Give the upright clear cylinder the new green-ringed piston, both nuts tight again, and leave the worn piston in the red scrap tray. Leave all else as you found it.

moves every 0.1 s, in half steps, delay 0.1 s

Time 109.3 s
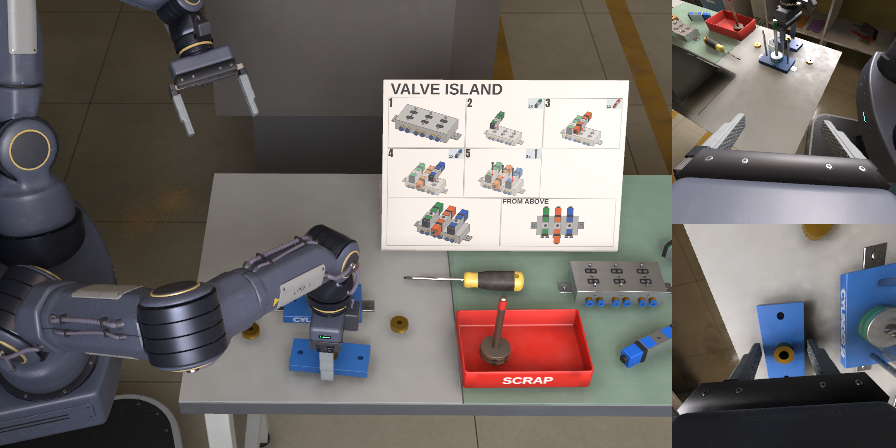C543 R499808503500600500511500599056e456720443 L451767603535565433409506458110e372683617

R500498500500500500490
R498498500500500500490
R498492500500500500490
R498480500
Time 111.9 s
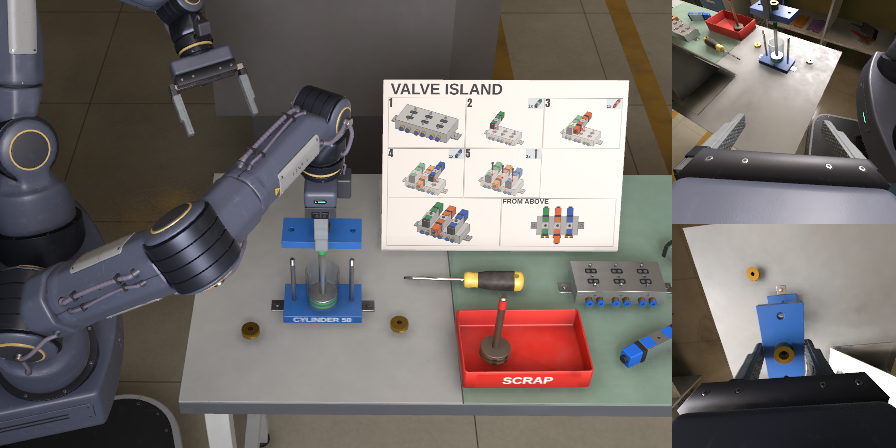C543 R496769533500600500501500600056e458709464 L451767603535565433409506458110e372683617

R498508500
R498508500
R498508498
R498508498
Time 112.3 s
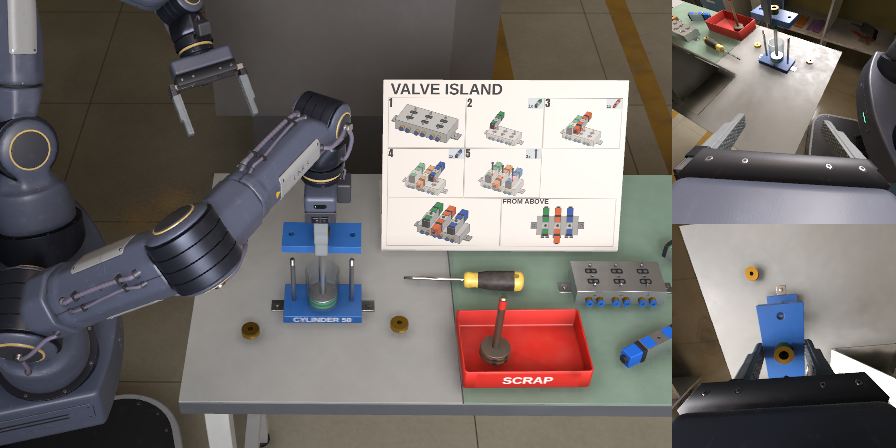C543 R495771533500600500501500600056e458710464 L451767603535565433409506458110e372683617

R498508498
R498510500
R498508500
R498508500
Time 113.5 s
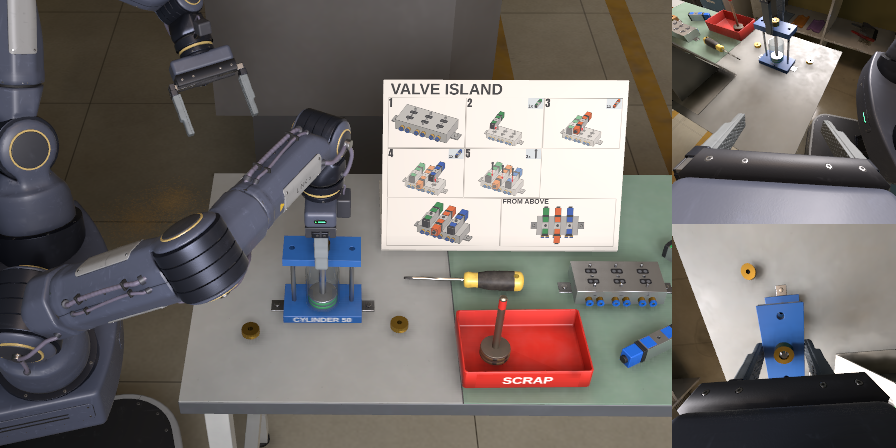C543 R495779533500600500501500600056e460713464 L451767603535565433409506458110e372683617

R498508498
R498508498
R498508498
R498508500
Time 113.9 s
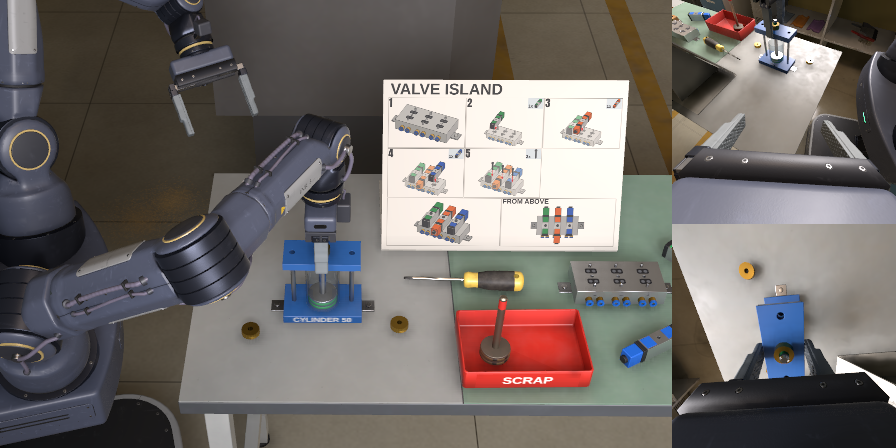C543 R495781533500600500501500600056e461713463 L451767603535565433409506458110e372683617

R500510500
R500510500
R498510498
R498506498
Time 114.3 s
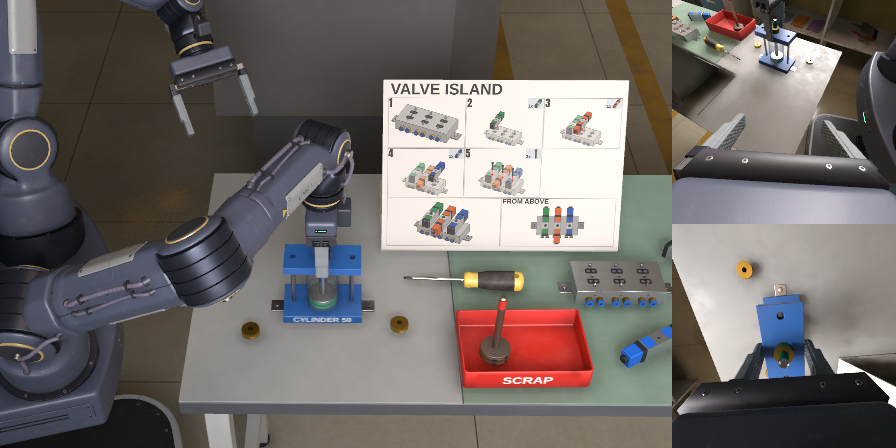C543 R496784533500600500501500600056e461714464 L451767603535565433409506458110e372683617

hold
hold
hold
R498498498
R498502498
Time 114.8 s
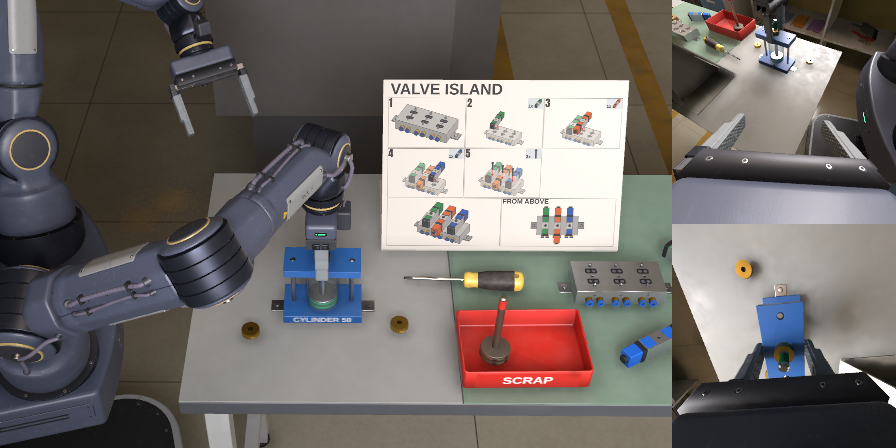C543 R495785533500600500501500600056e461714464 L451767603535565433409506458110e372683617

R498506498
R498508498
R498508498
R498508498
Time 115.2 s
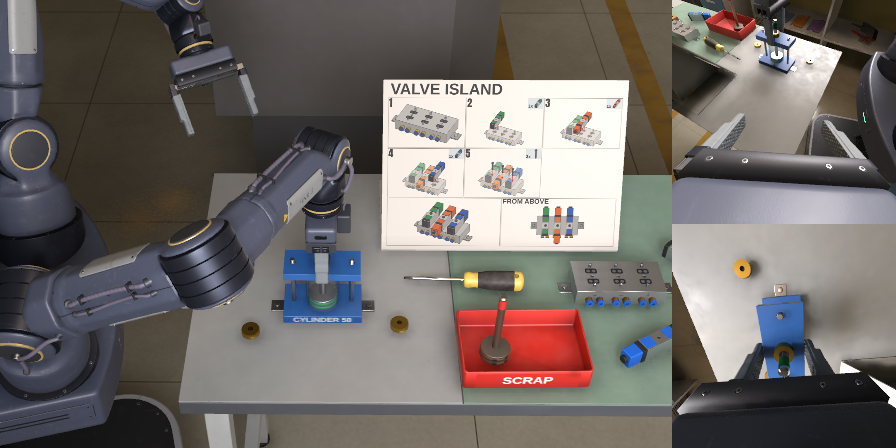C543 R495787533500600500501500600056e462715464 L451767603535565433409506458110e372683617

R498506498
hold
hold
R498496498
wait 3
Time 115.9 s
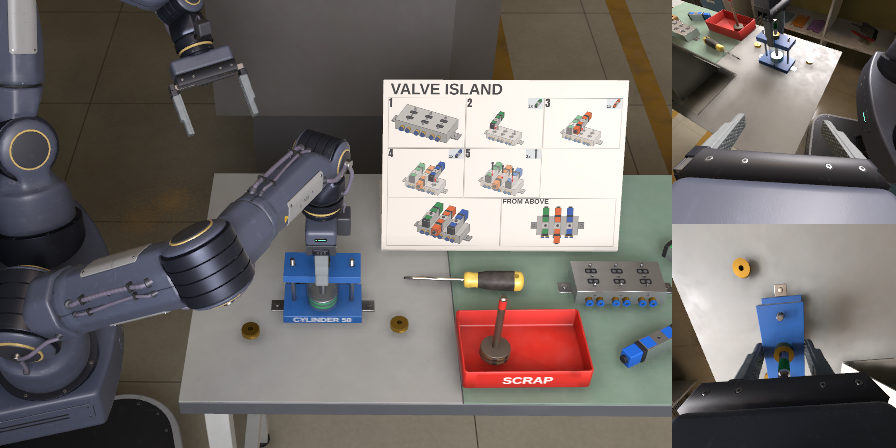C543 R495788533500600500501500600056e462715464 L451767603535565433409506458110e372683617

R498498498500500500514
hold
hold
hold
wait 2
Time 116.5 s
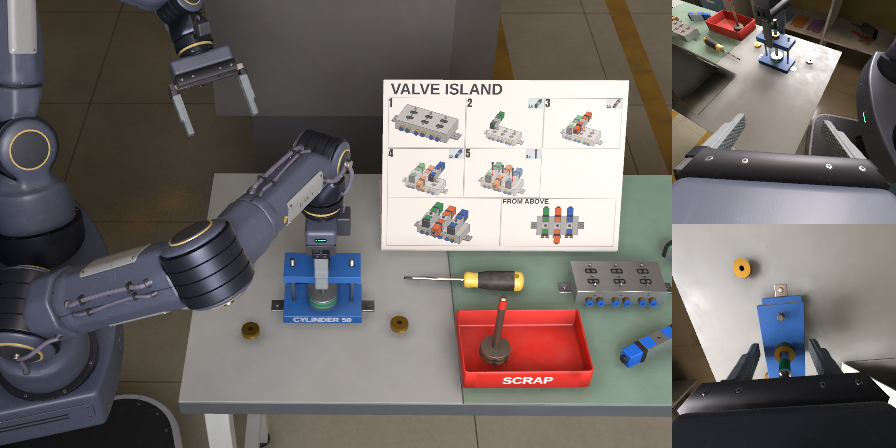C543 R495787533500600500501500600070e462715463 L451767603535565433409506458110e372683617

R498494500
R500482500
R498462498500486498474
R492440496500456498500
R482430492500426500500e488488484
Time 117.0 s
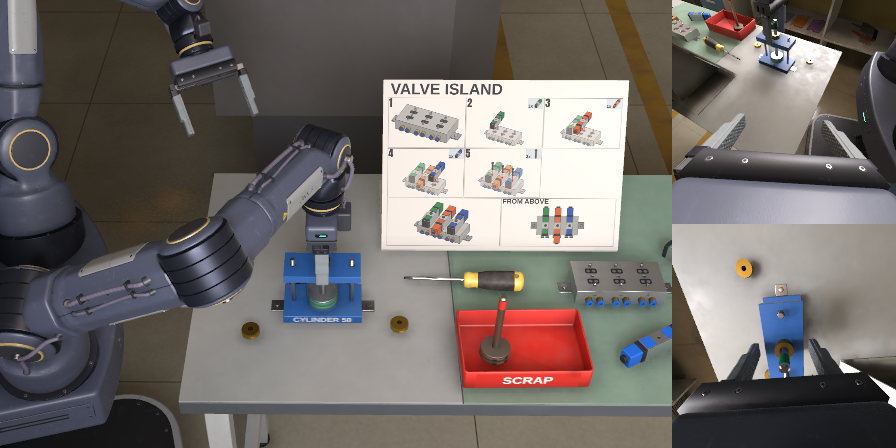C543 R495784533500600500497500600070e461714463 L451767603535565433409506458110e372683617

R468430484500404500500e486492474
R456444476500396500500e484494466
R446458470500390500500e480496460
R442478470500392502500e484502458
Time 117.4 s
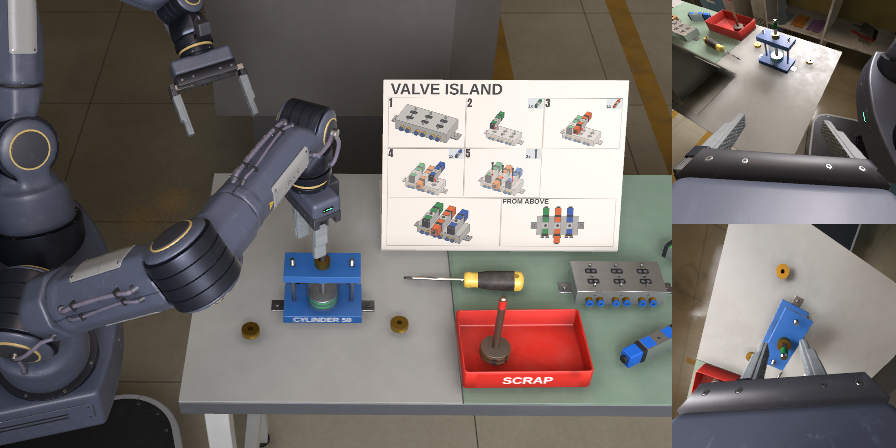C543 R490770530501600500440500580044e457711458 L451767603535565433409506458110e372683617

R440498468498390500500e488512456
R444512470498390500500e496520458
R448526472498392500500e502532462
R454536476500392502500e508540464
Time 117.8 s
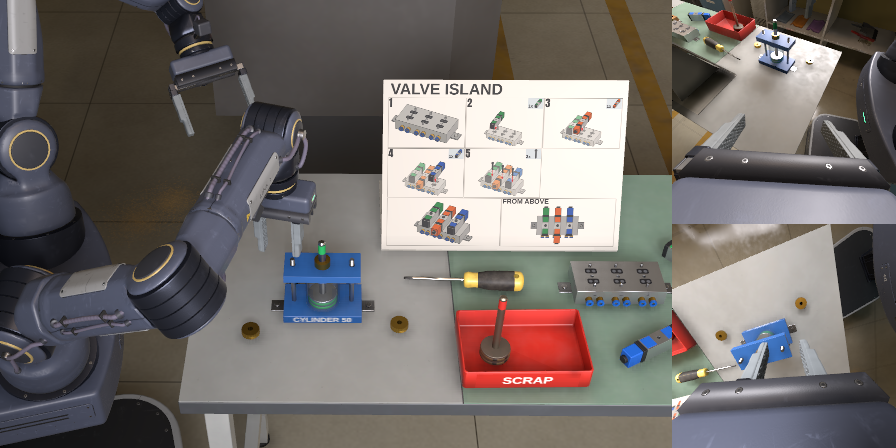C543 R477770523501600500400501504044e455714447 L451767603535565433409506459110e372683617

R460546478500392502500e514552468
R464554482500390500500e520558474
R470564484500390500500e524568482
R478568488500396500500e522566484
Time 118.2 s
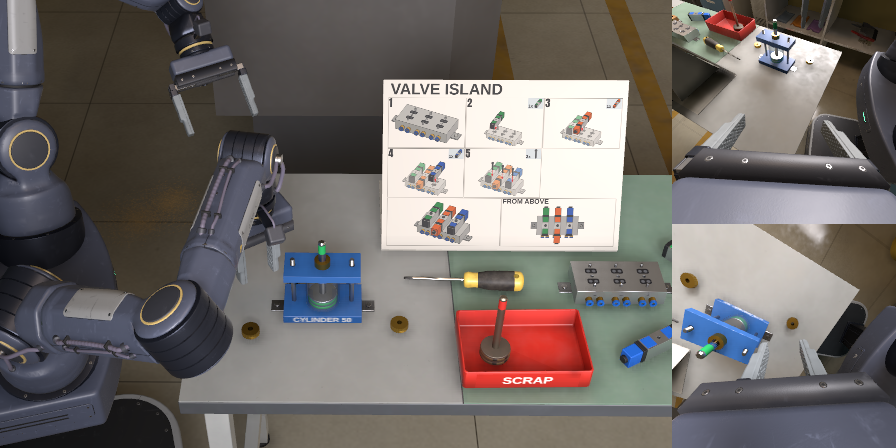C543 R470778519500600500420500440044e457723442 L451767603535565433409506458110e372683617

R484572492500404500500e522568490
R488564496500420500500e518558494
R494546496500446500500e512542498
R498528498500470500500e508528500
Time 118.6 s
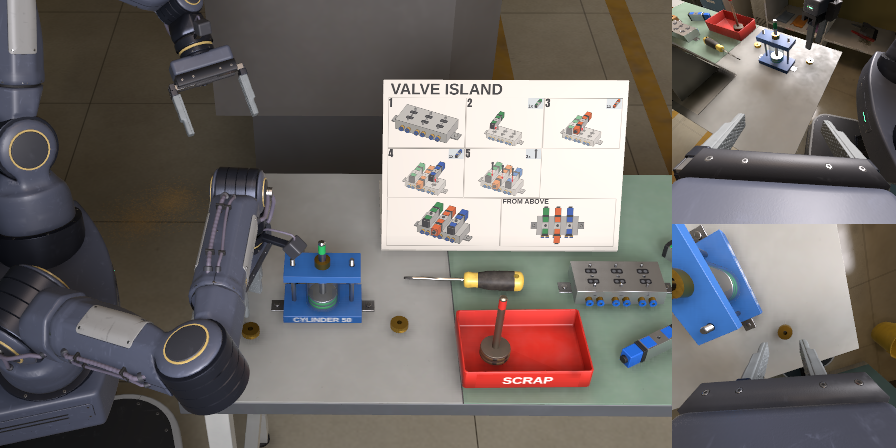C543 R466793518500600500475500403044e461736440 L451767603535565433409506458110e372683617

R498512498500488500500e502508500
Re500500502
R498498500500500498500
hold
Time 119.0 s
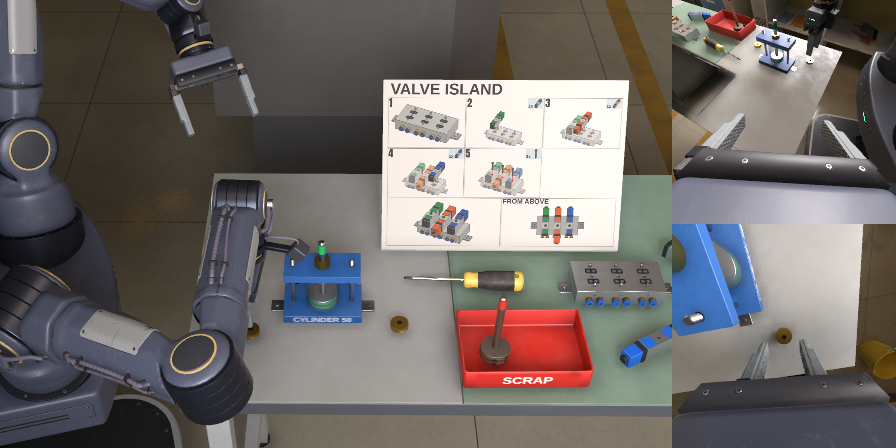C543 R466796517500600500489500401044e462739439 L451767603535565433409506458110e372683617

hold
R498516500
R498536500
R498550498e508534500
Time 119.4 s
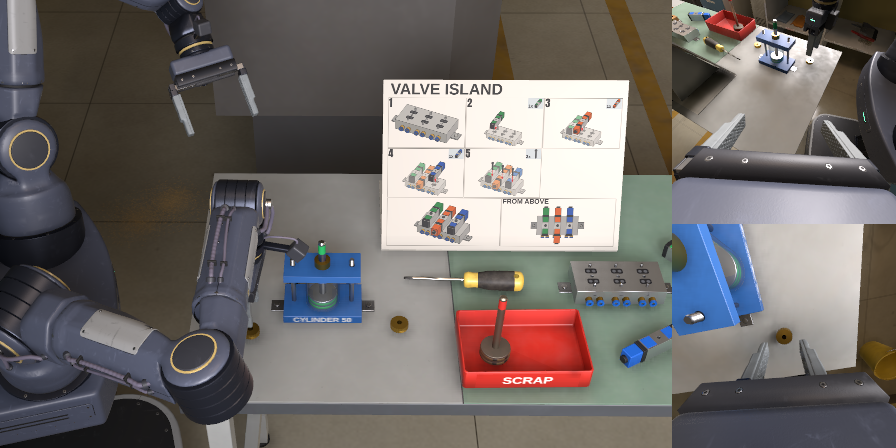C543 R466799518500600500489500401044e463741440 L451767603535565433409506458110e372683617

R498554498
R496544500
R498526500500500500500
hold
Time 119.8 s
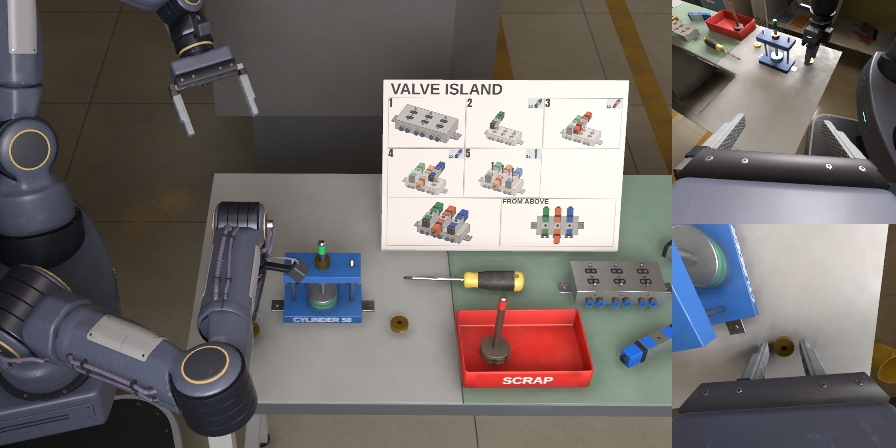C543 R466809518500600500489500401044e464746440 L451767603535565433409506458110e372683617

R500502500
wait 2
R498498498500500500460
R498498498500500500460
R498498500500500500460
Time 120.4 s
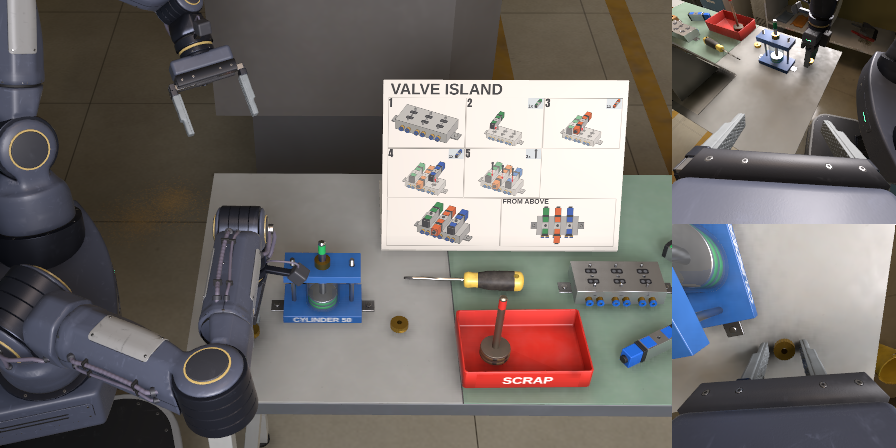C543 R466809518500600500489500401044e464746440 L451767603535565433409506458110e372683617

R498500500
R498500500500500500470
hold
R498498498
R498490498
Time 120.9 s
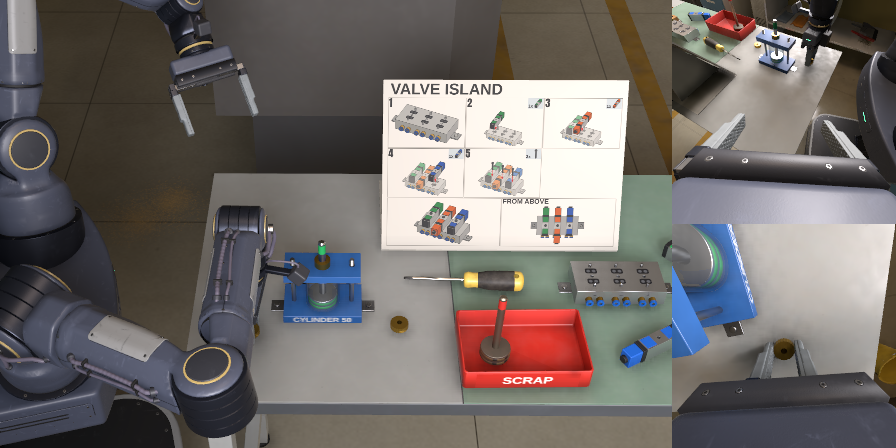C543 R466809518500600500489500401029e464746440 L451767603535565433409506458110e372683617

R500476500500498500500
R502454502500492500500e498482504
R504432504500482500500e496470506
R512412512500470500500e500464516
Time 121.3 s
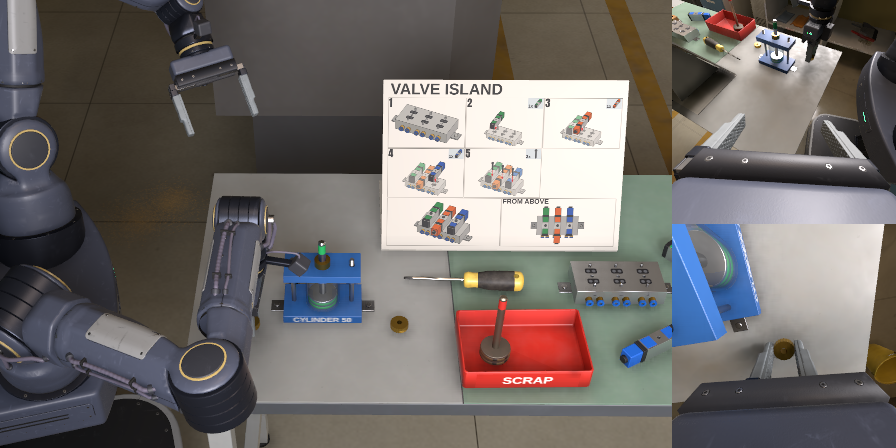C543 R466803518500600500493500400029e463744440 L451767603535565433409506458110e372683617

R522402522500462500500e506462528
R536408536500458500500e514466544
R550418546500456500500e512452554
R556440552500460500500e514460562
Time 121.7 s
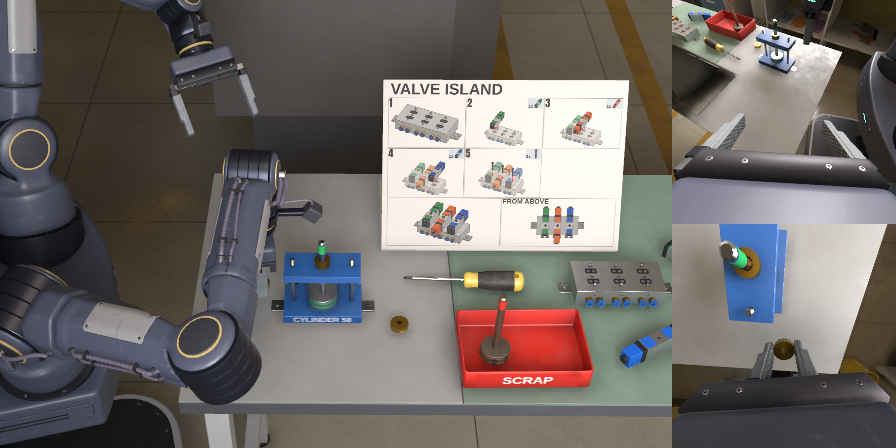C543 R472784523500600500520500402029e464736445 L451767603535565433409506458110e372683617

R554464550500468498500e512468556
R540494538500480498500e508480542
R526506522500488498500e506490526
R510510508e504502510
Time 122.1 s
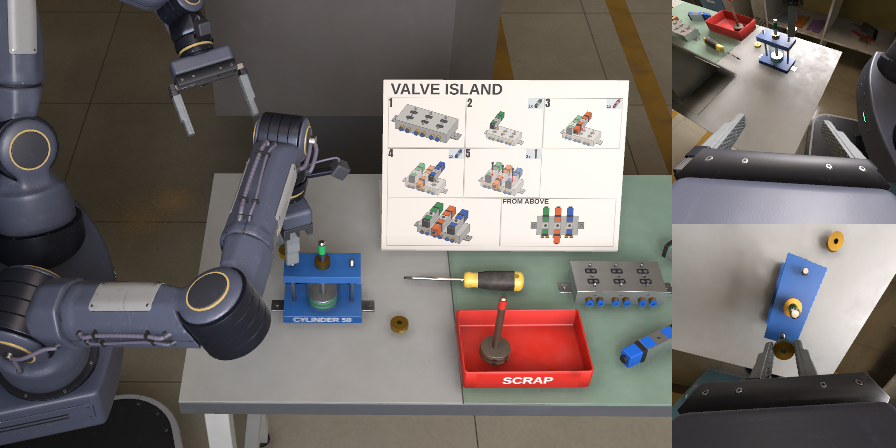C543 R482778533500600500539500408029e467729456 L451767603535565433409506458110e372683617

R502504502
hold
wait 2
R498502498
R500506498
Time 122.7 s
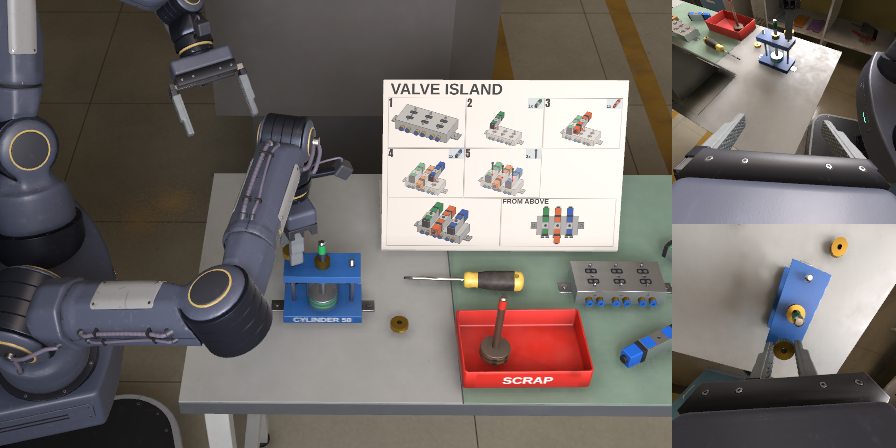C543 R483780533500600500540500409029e467729457 L451767603535565433409506458110e371683617

R500508498
R498508500
R498508500
R498508500
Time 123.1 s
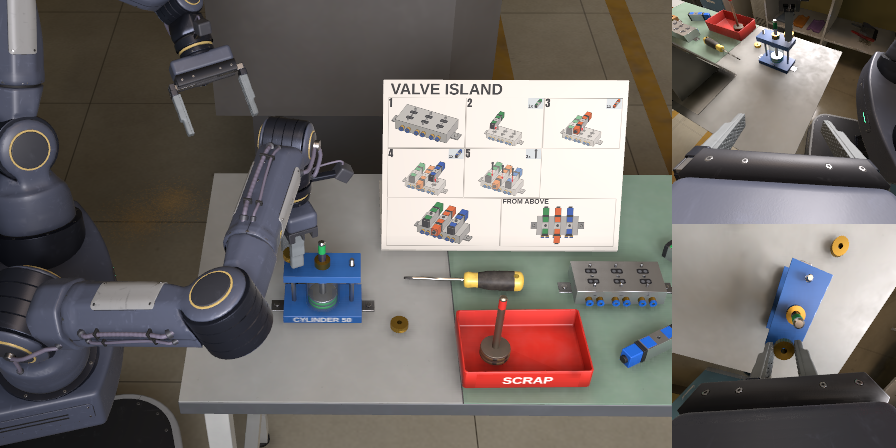C543 R483781533500600500540500409029e467730457 L451767603535565433409506458110e372683617

R498508498
R498508498
hold
hold
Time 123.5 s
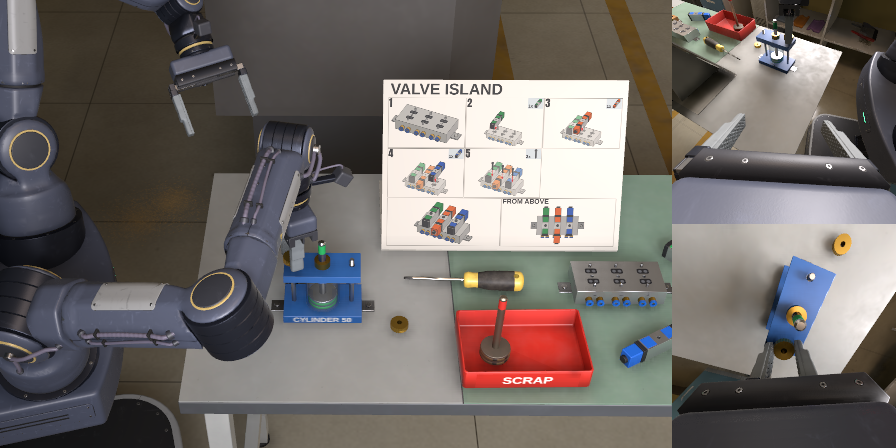C543 R483783533500600500540500409029e468731457 L451767603535565433409506458110e372683617

R498502500500546500500
R498502500502594500500e492480500
R498502500502616500500
R498502500500620500500e490474502
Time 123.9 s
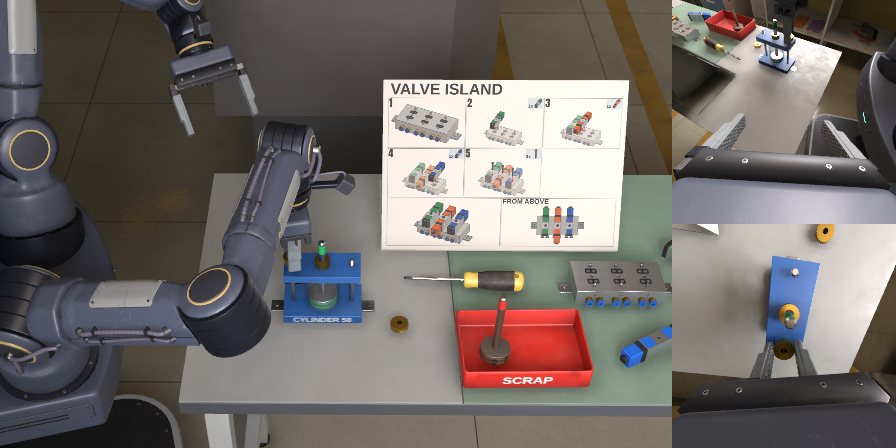C543 R483783533500600500511500401029e467728457 L451767603535565433409506459110e372683617

R498502500500620500500
R498502500500620500500e488474504
R498502500500618500500
R498502500500618500500e486472506
